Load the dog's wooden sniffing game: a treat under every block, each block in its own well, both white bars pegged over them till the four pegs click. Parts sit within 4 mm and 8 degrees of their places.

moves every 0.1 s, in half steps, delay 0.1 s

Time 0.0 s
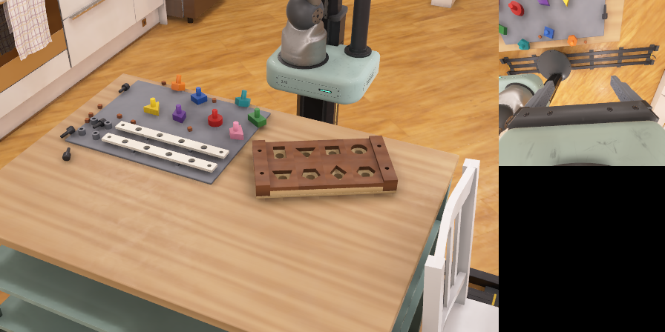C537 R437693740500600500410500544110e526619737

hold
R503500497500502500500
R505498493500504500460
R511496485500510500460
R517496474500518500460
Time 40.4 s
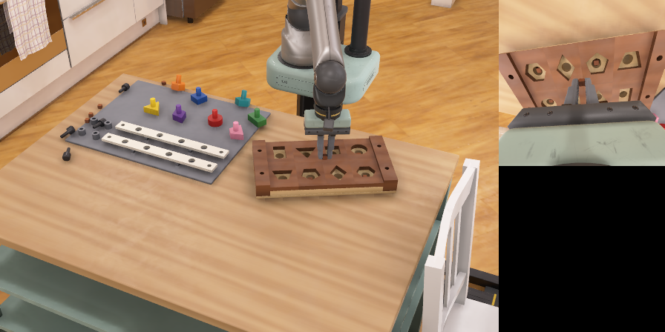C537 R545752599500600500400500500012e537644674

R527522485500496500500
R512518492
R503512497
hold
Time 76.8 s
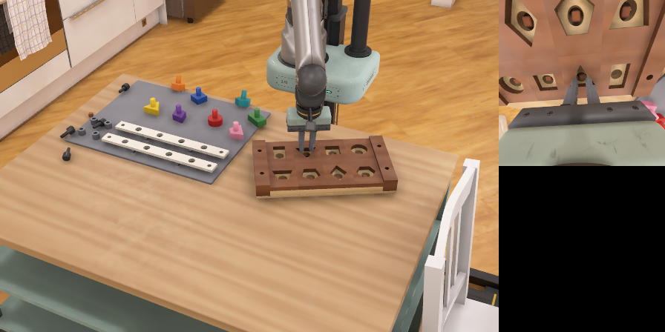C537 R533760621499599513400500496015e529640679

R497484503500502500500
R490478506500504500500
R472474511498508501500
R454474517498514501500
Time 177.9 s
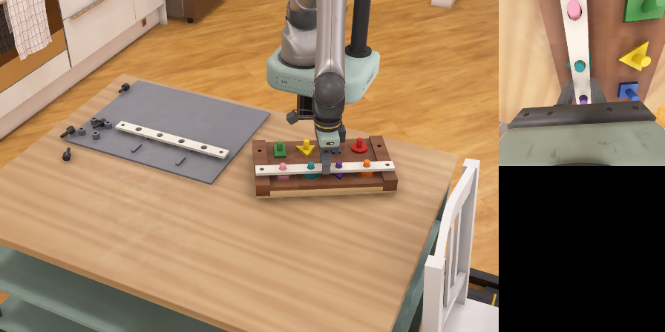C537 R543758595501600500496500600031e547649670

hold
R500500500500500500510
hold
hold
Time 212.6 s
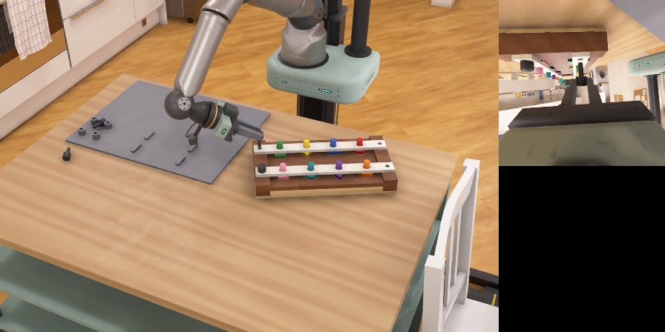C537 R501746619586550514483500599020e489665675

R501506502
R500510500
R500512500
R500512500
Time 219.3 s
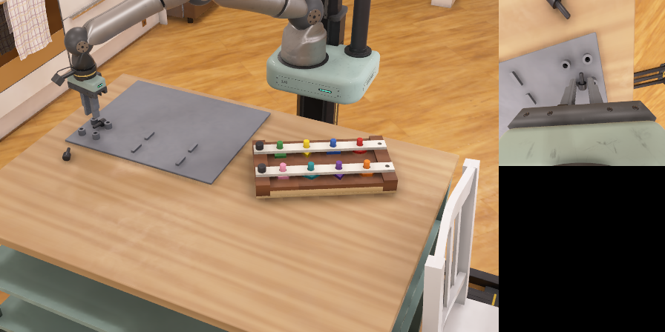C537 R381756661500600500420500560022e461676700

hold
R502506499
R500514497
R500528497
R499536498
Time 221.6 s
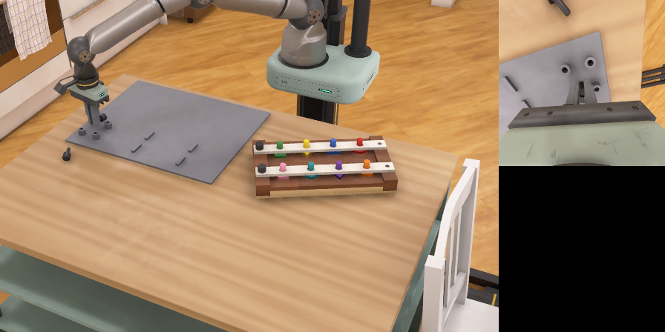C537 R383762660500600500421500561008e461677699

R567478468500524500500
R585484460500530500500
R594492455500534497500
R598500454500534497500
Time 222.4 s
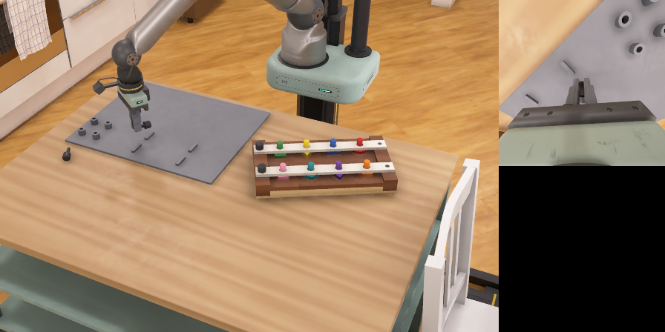C537 R418758644500600500454500589008e483656689

R547530478500516500500
R526528488500510500500
R512524495
R502514499
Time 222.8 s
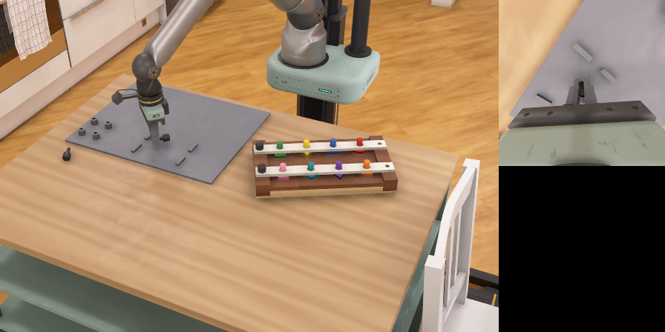C537 R429765639499600500467500594008e488655684

R500508500
R500504500
hold
hold
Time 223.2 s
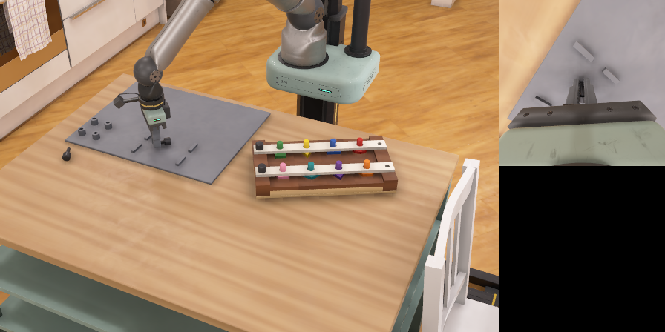C537 R429767638499600500467500594008e487656684

R500500500500500500510
R500500500500500500509
hold
hold
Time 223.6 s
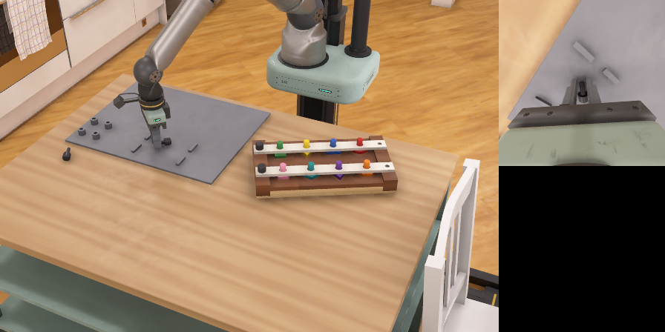C537 R429767638499600500467500594017e487656684

hold
R500496500
R500490500
R500482500
R503476500498500504500
R507474502496500511500
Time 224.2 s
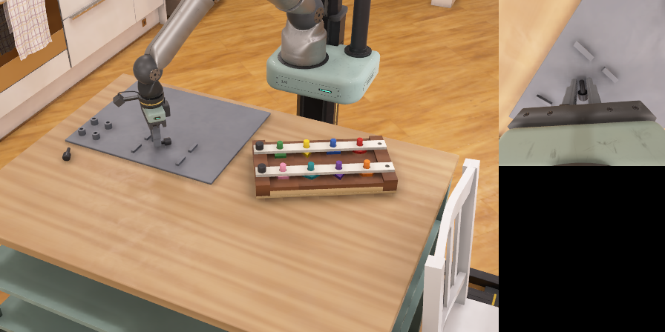C537 R429765639500600500467500594017e488655684

R511474504495500518500
R514478504493500525500
R518482505489500530500
R522486507488500535500
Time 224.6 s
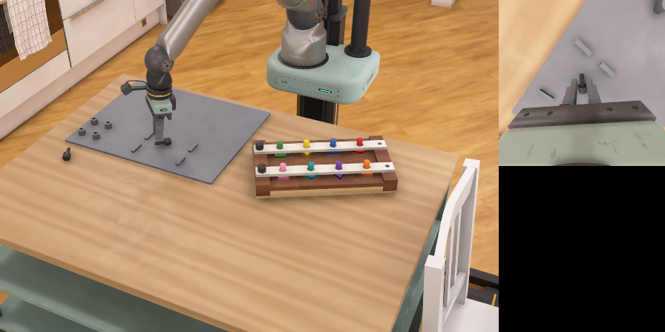C537 R431760639487599496467500595017e496647686

R521486508488500535517
R518488505489500530500
R514490504493500525500
R510492502495500518500
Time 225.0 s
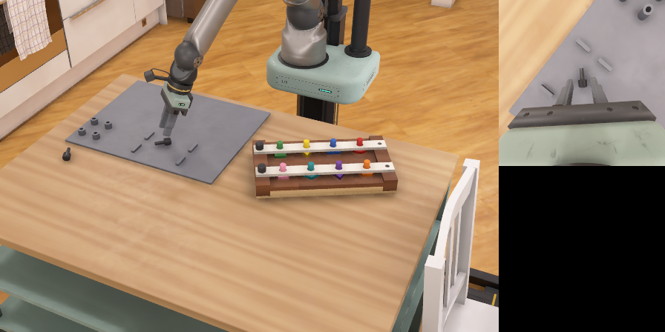C537 R435757641463592487467501595034e510640687

R505494503496500511500
hold
hold
R500500500
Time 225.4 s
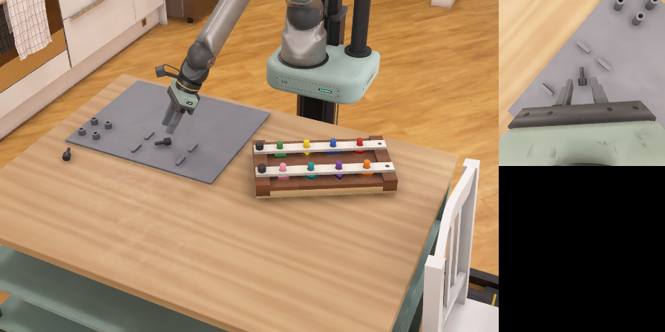C537 R437755641454588484467500594034e516639685

hold
hold
R500504500502500496500
R500508500503500492500
R500514500505500488500
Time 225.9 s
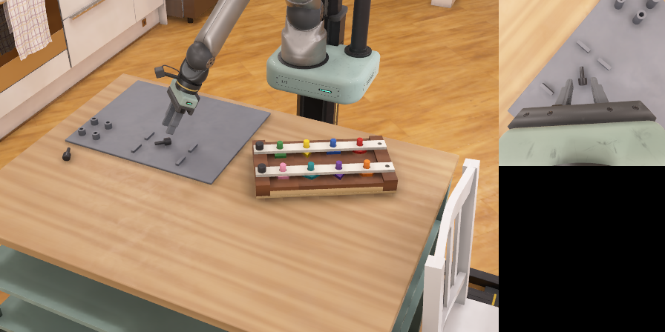C537 R437756641456589485467500594034e516639685

R502520499505498485500
R501528502505498485500
R501534502504500489500
R502534499
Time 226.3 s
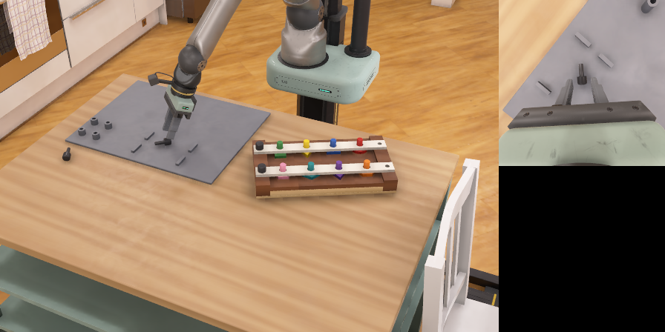C537 R437761642466593488467500594034e509641686

R500530500500500497500
R498522501
R500512500
R502504499
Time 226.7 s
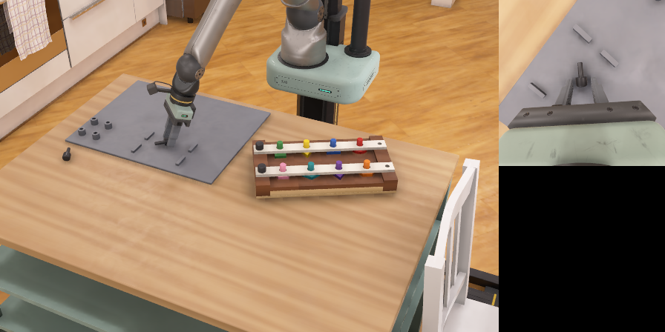C537 R437767641468594489467500594034e505644684

hold
R500502500500500500466
hold
hold
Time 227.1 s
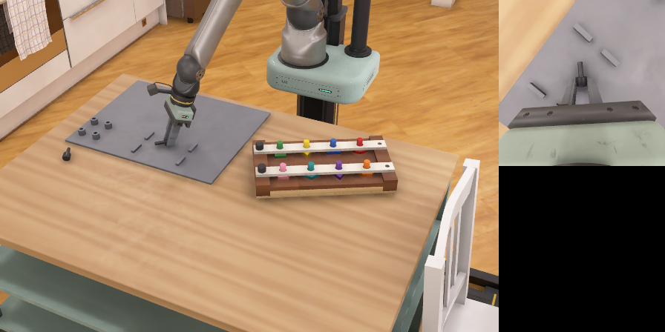C537 R437767641468594489467500594020e505644683

hold
R500500500
R500496500
R500492500
R503482500501498502500
R507472499501496502500
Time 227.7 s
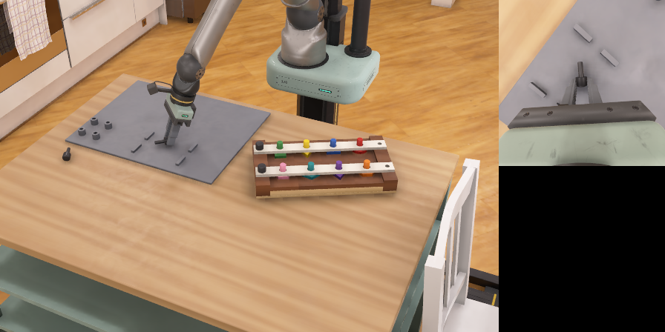C537 R437766641468594489466500594020e505644684

R516458497503492503500
R524448497505488506500
R537438494509480511500
R549434492512474514500
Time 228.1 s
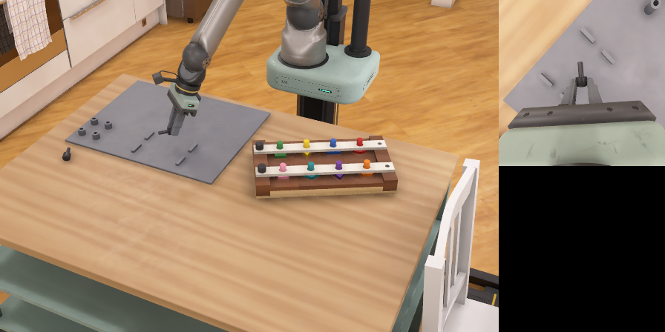C537 R442756641465593489459496591020e511639687

R556430491513472515500
R559432491515472514500
R559440491515470514500
R559452491518470514500
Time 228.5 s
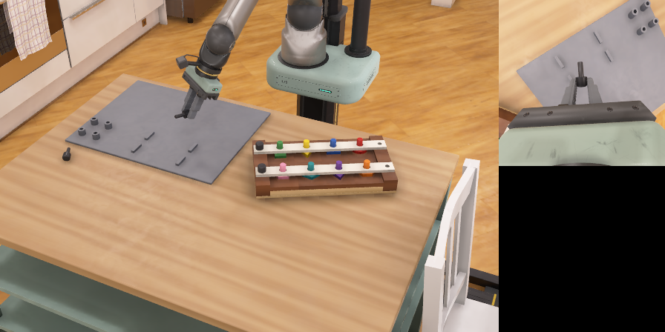C537 R454741639457590489442482579020e527631693

R559468491518472514500
R559482491518472514500
R559492491518472514500
R559496491518472514500
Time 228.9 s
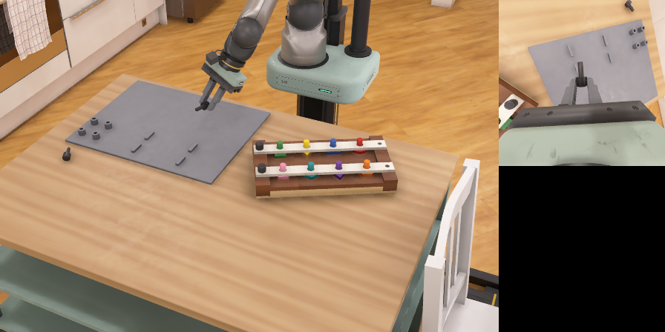C537 R467735637450586490429466561020e537627699

R559498491520472514500
R559498491520472514500
R559500491520474514500
R559500491520474514500
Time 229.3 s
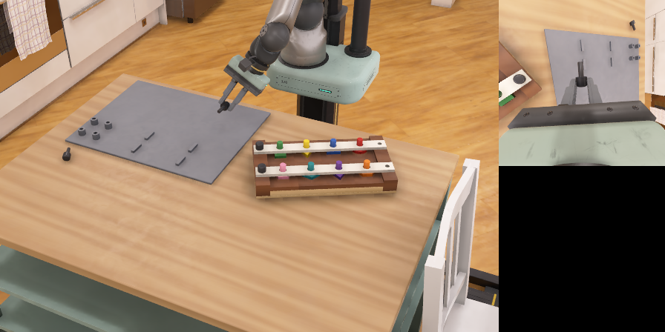C537 R480734635443582491423450539020e545627700

R559498491522474513500
R560498493522474513500
R562500491522476513500
R560500490523476514500
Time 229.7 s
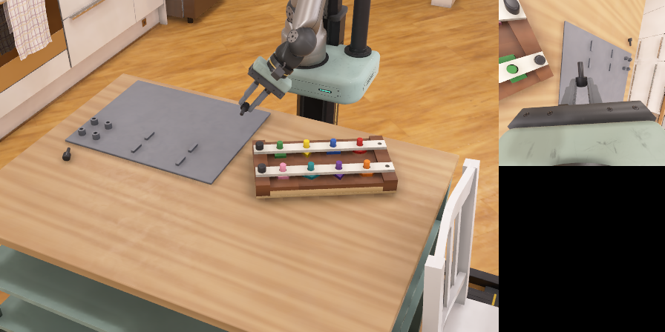C537 R493734634436577492423437514020e552627701

R559498491523476514500
R560498493525476513500
R559498491525476513500
R560498490525476513500
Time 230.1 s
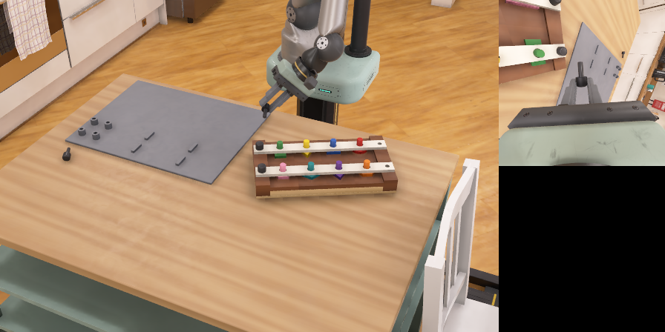C537 R507733632430571493430429488020e558629700

R559498491525478513500
R559498491526480512500
R560500490527480513500
R560498493527478513500
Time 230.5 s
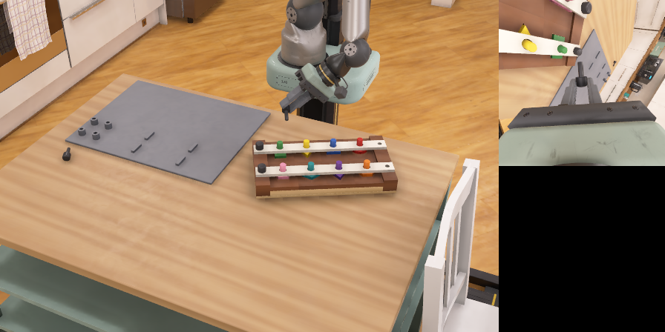C537 R520733630424565494441428463020e564631698

R559498491527478513500e536518492
R559498491527480513500
R562498491527482513500
R560498490529482512500
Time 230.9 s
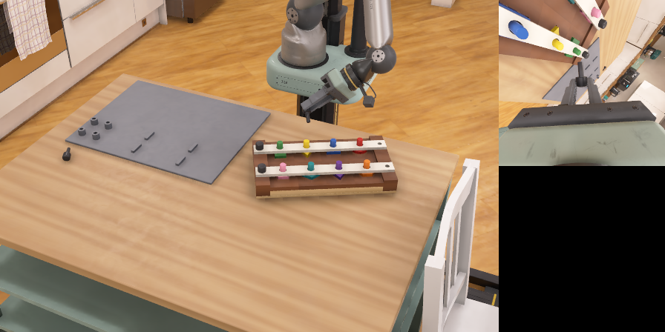C537 R533732628419558494456433440020e571635696

R559498491529482512500
R559498491529482512500
R559498491529484512500
R560500490530484513500
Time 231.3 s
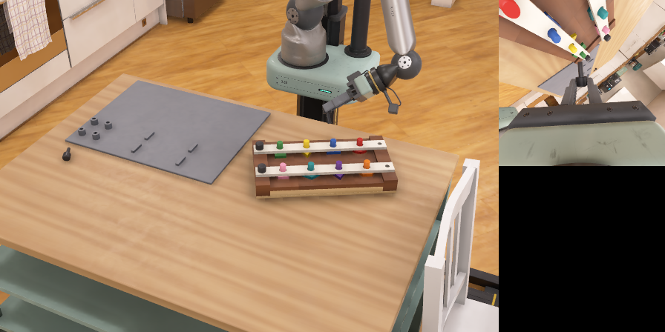C537 R546732626414551495472445421020e577640693

R562500491530484513500
R560502493530486513500
R559506491532486512500
R560510490532486512500
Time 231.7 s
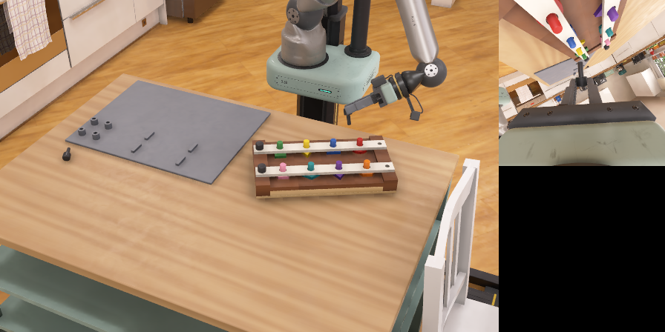C537 R560732624410543496486463408020e584646690

R560512493532486512500
R559514491532488512500
R556518491528490510500
R549522492525490510500
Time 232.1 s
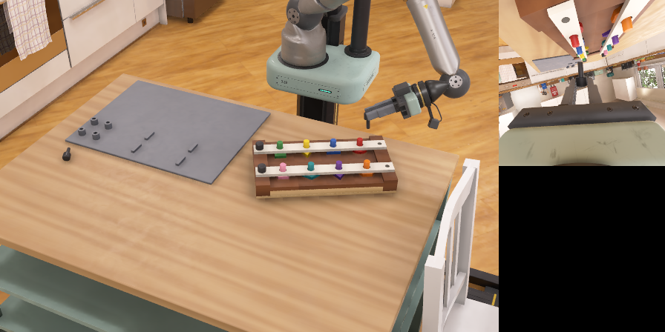C537 R573735623407536497498486401020e591655685

R537528494521492508500
R526534496515494505500
R514534498
R507530499503500500500
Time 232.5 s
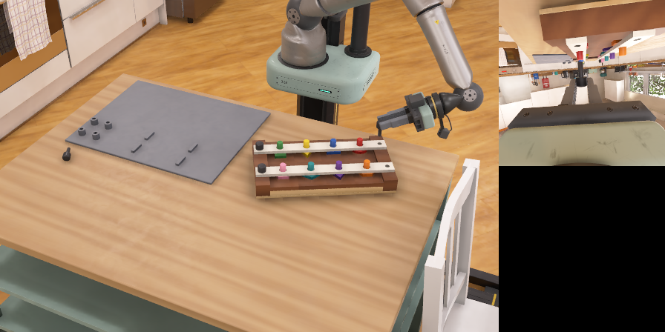C537 R580742622405531497504500400020e596665682

R502522499
R500512500
R500504500
R500502500
